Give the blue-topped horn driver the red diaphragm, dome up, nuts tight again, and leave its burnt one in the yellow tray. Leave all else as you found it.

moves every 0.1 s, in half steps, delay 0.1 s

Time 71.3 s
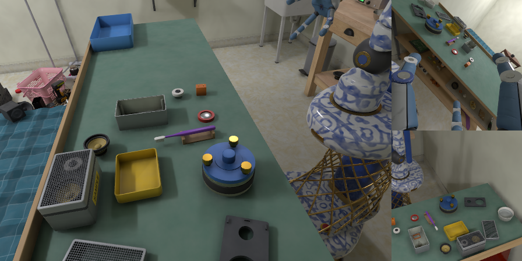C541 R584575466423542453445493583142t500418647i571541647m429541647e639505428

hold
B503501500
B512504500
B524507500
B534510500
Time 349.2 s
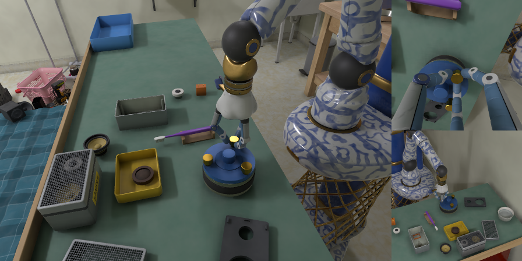C541 R520611372500600500597500476019t500482646i516508646m486509646e581509406

R502498500500560498500
R502498500500558498500
R502498500500558500500
R502498500500558500500
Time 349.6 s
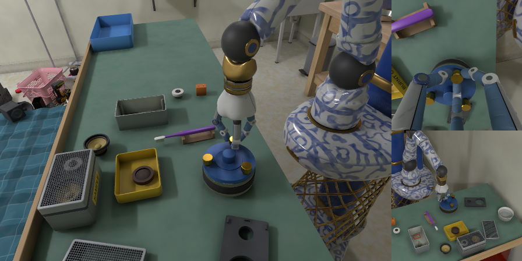C541 R520611372500600500578500437019t500482646i516508646m486509646e582509405

R502498500500560500500
R502498500500560498500i479491488
R502498500500558498500
R502500500500558500500
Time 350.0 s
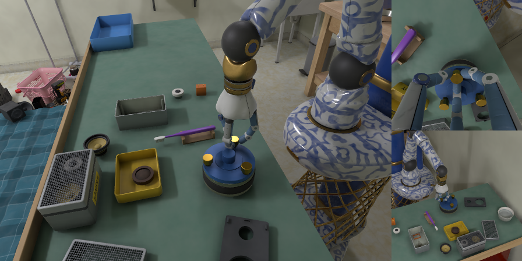C541 R519611372500600500543500410019t500482646i516509646m486509646e582509404

R502500500500558500500
R502498500500558500500
R502498500500558500500
R502500500500560500500
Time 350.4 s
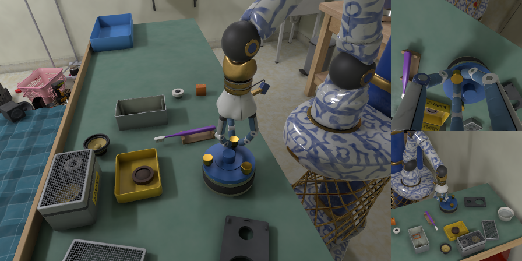C541 R519611372500600500501500400019t500482646i516509646m486509646e582509404

R502500500500560498500
R502500500498558498500
R502500498498558500500
R502500498500558500500
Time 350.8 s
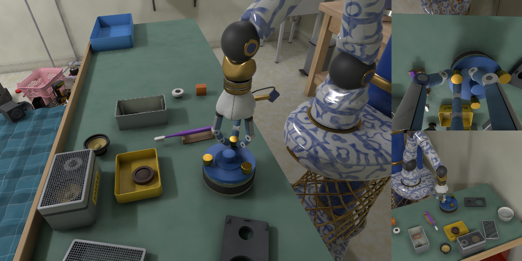C541 R519611372500600500459500409019t500483646i516508646m486509646e582509403

R502500498500558500500i478492488m518486488
R502500498500560500500
R502500498500560500500
R502500498500560498500
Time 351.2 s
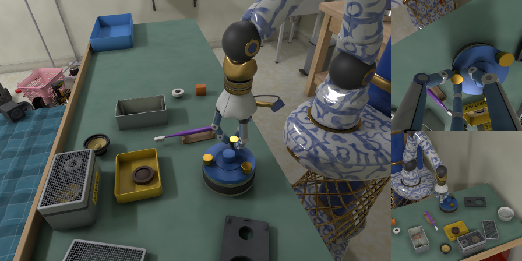C541 R520611372500600500424500435019t500483646i516506645m487511646e583509403

R502500498500556498500i477495488m516484488
R500500498500542500500
R500500498500528500500i477497488m515481488
R500500500500494500500i476498488
